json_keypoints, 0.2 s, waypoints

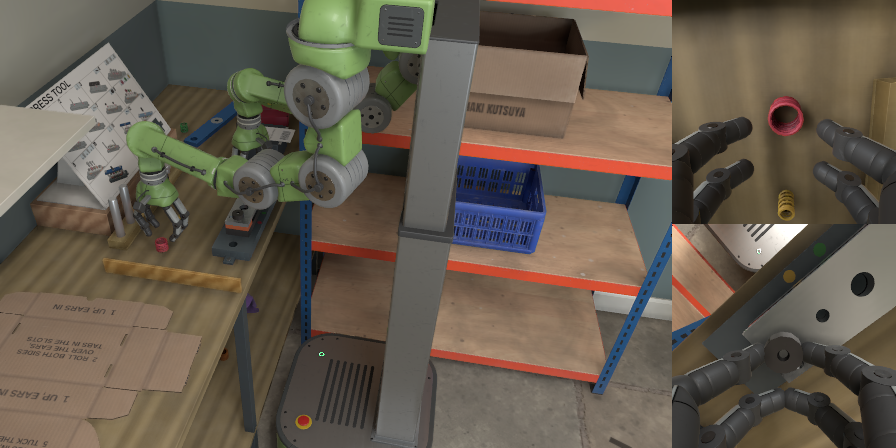R 351 -170 84, 0 0 -100, 62 79 0, 21, tips 18 -19 146, 18 19 147, -18 5 141, -18 -5 141. L 507 62 47, -1 0 -100, 100 -10 -1, 47, tips 18 32 147, 18 -32 147, -18 -32 147, -18 32 146. Base. Camera -97 1131 985, 13 -78 -62, -98 -19 3
{"right": {"points": [351.2, -169.9, 204.5, 338.4, -185.9, 84.5, 363.9, -153.4, 84.5], "thumb": [18.5, -18.5, 145.8], "index": [18.4, 18.7, 146.6], "middle": [-18.4, 5.1, 141.3], "ring": [-18.4, -5.1, 141.3]}, "left": {"points": [507.9, 62.1, 166.6, 540.6, 59.2, 46.4, 473.5, 65.7, 46.9], "thumb": [18.4, 31.5, 146.7], "index": [18.4, -31.8, 146.8], "middle": [-18.4, -31.7, 147.1], "ring": [-18.4, 31.9, 146.5]}, "base": [0.0, 0.0, 0.000]}

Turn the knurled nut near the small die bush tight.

{"right": {"points": [344.4, -175.4, 204.9, 332.2, -180.6, 84.9, 356.5, -169.6, 85.0], "thumb": [18.5, 6.3, 134.2], "index": [18.4, -17.4, 127.6], "middle": [-18.4, -14.3, 130.3], "ring": [-18.4, 14.4, 130.2]}, "left": {"points": [507.6, 61.9, 166.8, 540.4, 59.1, 46.6, 473.3, 65.6, 47.1], "thumb": [18.4, 31.4, 146.7], "index": [18.4, -31.9, 146.8], "middle": [-18.4, -31.8, 147.0], "ring": [-18.4, 32.3, 146.5]}, "base": [-0.1, 0.0, 0.000]}
